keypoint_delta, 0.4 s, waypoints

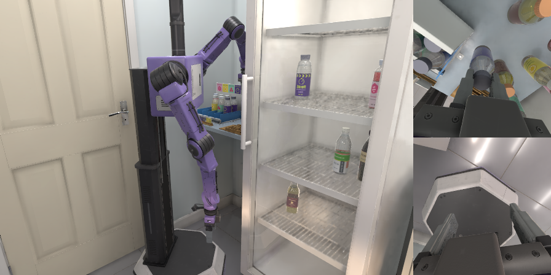R 5 872 1130, 0 100 0, -18 0 -98, 94. L 250 248 1733, 1 100 1, 93 0 -37, 30. Base. Camera 1341, -1 30 95, 100 2 0

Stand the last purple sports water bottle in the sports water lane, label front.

R500500500 L393440462481500489515500505 B500500500
